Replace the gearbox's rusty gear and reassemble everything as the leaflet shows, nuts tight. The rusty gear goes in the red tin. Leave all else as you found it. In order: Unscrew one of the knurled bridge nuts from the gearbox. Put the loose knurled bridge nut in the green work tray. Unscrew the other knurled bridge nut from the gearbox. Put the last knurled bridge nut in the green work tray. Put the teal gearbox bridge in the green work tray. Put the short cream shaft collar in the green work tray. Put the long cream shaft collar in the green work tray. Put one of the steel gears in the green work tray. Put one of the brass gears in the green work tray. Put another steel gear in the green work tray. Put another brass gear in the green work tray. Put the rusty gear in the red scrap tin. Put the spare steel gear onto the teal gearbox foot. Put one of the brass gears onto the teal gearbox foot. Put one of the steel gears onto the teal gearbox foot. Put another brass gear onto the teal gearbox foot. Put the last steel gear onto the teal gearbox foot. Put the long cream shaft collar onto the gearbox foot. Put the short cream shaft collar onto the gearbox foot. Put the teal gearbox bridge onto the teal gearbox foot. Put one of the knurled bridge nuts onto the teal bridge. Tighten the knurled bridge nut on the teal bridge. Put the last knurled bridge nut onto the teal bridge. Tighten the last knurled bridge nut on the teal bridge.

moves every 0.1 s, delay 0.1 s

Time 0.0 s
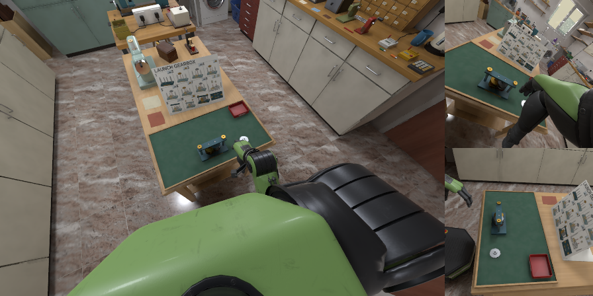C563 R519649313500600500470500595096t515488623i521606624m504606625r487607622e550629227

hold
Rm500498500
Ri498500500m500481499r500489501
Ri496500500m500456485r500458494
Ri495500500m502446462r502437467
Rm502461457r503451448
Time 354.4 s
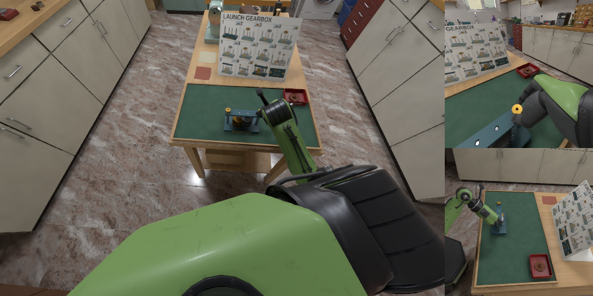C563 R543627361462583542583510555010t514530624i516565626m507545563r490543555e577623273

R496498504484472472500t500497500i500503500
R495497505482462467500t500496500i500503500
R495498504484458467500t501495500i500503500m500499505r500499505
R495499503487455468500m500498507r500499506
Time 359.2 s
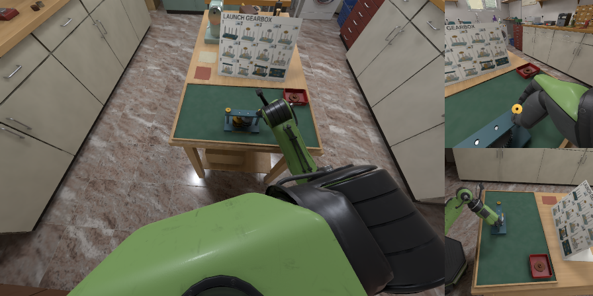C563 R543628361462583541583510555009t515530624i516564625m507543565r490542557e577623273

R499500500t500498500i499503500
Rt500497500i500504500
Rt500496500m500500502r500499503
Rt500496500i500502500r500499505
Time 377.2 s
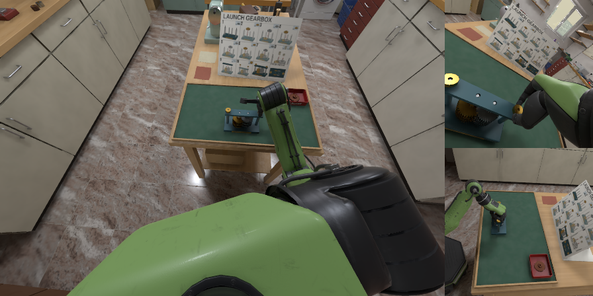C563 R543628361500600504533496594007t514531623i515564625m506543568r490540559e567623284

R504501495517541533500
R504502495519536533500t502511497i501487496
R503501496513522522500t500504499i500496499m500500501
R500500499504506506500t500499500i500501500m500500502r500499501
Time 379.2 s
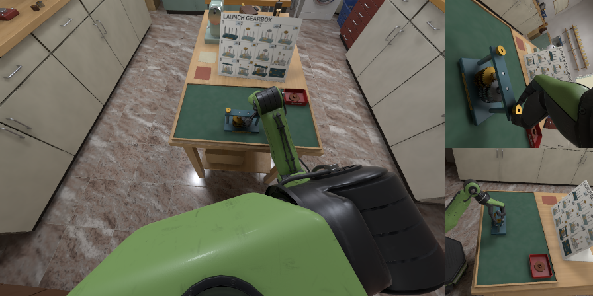C563 R542628361540591512466503594008t515530624i516563625m507543572r490540563e563624282

R505498500506547530500t503515496m500500497r500500497
R505499499509546530500m500500497r500500497
R505500497512545531500
R505500496514544532500t504515496m500500497r500501498
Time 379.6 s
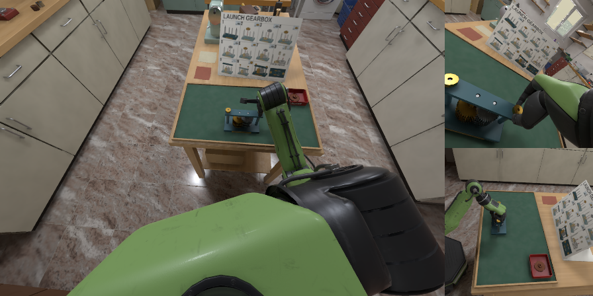C563 R543628361501600504532496595008t514531624i515564625m507543568r490540559e567623284

R505501495517541534500
R504502495519536533500t503511497i502487496
R503501496513522522500t501504499i501496499m500500501
R501500498503506506500t499500500i500501500m500500502r500499501
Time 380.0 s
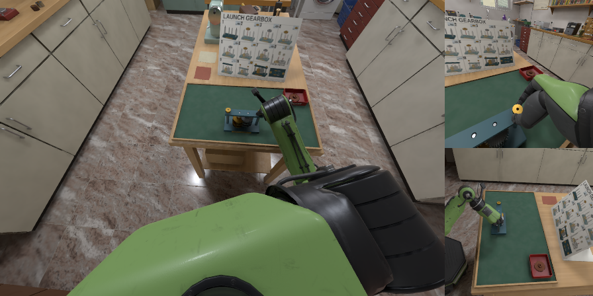C563 R543628361465586536580507560008t514531624i515564625m507543565r490541557e575623274

R498499502492487486500t500498500i500502500
R496498505484472472500t500497500i500503500
R495498505482462467500t500496500i500504500
R495498504483458467500m500500501r500500501
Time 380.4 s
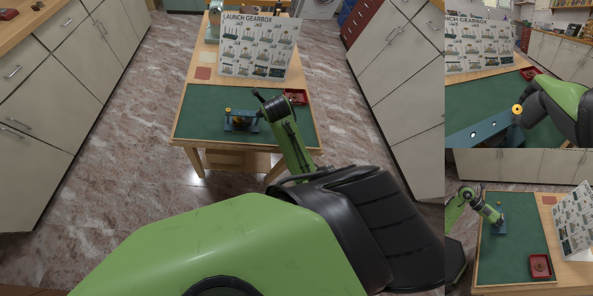C563 R543628361473593526571501570012t514528624i515567625m507543567r490540558e573623278

R495499502486455468500t500498500m500500504r500500504
R495499501490454469500t501498500m499500505r500500505
R494501500493453470500m499500505r500500505
R494501499496453470500t501504500i500496500m500500504r500500504
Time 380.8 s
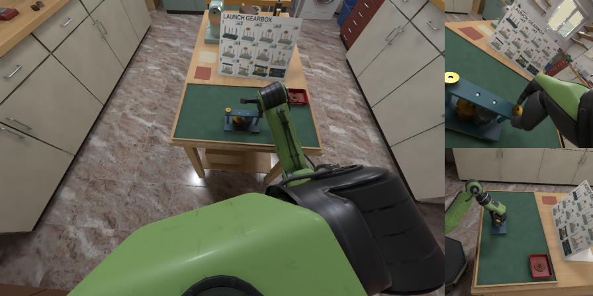C563 R543628361512599502514497599017t514525624i515570625m507543570r490540562e565623285

R495502497498453469500i500495500
R496503496500457470500t500504500i500495500
R497502497501473481500t500501500
R499500499501493495500t500507499i501492498m500500499r500500499
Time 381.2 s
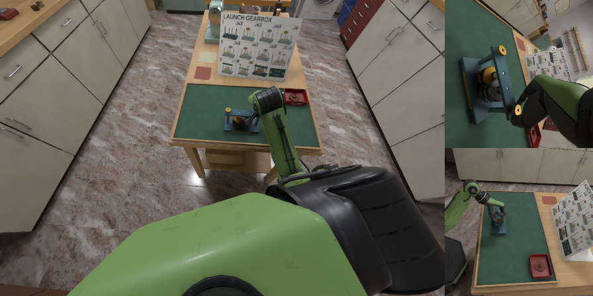C563 R542628361548585520451508587011t515528624i515566626m507543574r490540566e562625281

R501499502499517512500t501513497i502486496m500500497r500500497
R503498503498536525500t501516495i502484495
R504498503500545530500m500500497r500500497
R505498502503547530500t502517495i502484495m500500497r500500497
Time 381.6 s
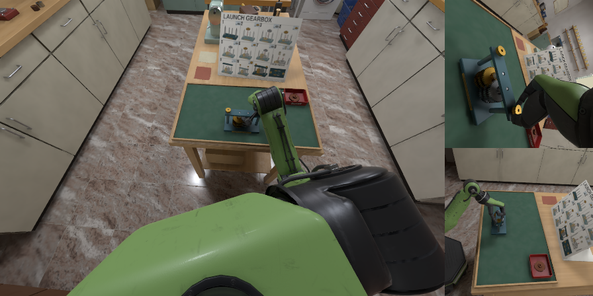C563 R542628361541591511465504594008t514530624i516564625m507543572r490540563e562624283

R506498501506547530500t503516495m500500497
R506499499509546530500m500500497r500500497
R506500497512545531500m500500497
R506501496515544532500m500500497r500501497
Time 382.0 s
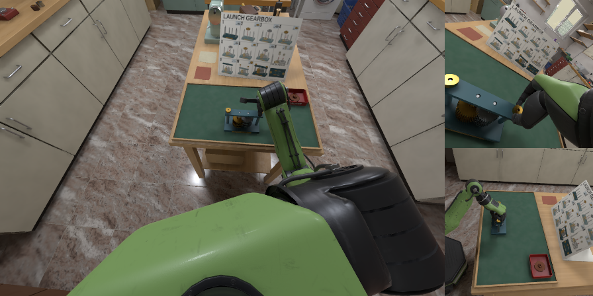C563 R543628361501600504532496595007t515531624i515564625m507543568r490540560e567623284

R505502495518541533500
R505502494518536533500t502511497i502487496m500500498
R504501495512522522500t500504499i500496499m500500501r500499501
Rt499500500i500501500
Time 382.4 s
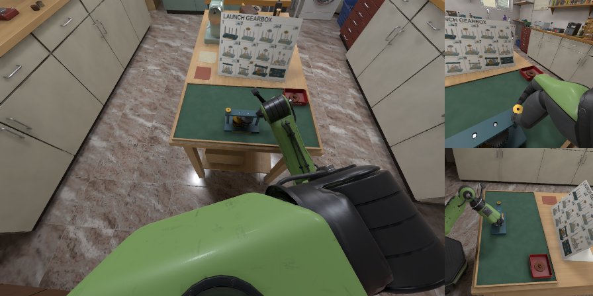C563 R543628361465587536580507560008t516531624i515564625m507543565r490541557e575623274

R500500499t499499500i500502500
R499500500500500500500t499498499i500503500
R500500500t500497499i500504500
hold
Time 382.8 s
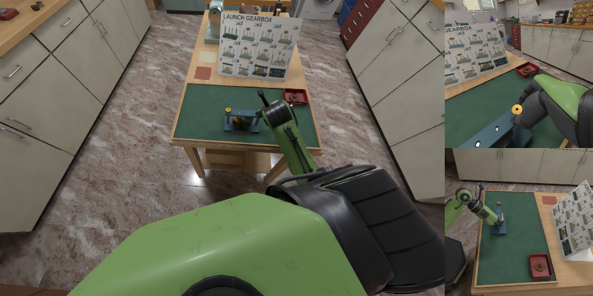C563 R543628361462582542583510555012t515528624i515567625m507543566r490540558e577622272

R499500500499498497500t500498500m500500502r500500502
R497499502491485485500t500498501m500500505r500500505
R496498505484471472500m499500506r500500505
R495498506482462467500m499500505r500500505
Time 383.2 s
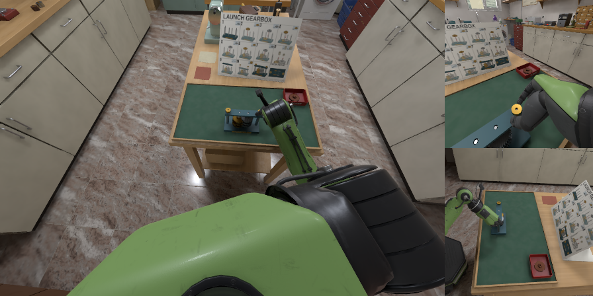C563 R543628361466587535579506561016t515525624i515570625m507543569r490540561e575623275

R495499504484458468500t500499500
R495499502487456469500
R495499501490454469500
R495500500493453469500
